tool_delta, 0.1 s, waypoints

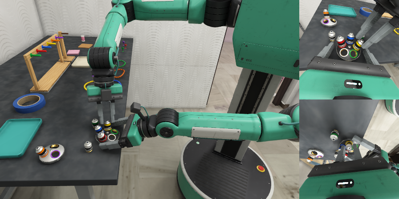R -131 420 490, 6 94 -33, 94 6 33, 26. L -118 452 454, -90 40 15, 16 -1 99, 98. Camera 471, 2 56 83, 100 -4 0

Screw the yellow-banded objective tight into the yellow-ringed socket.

R497499484499502472511 L509500483499500500500
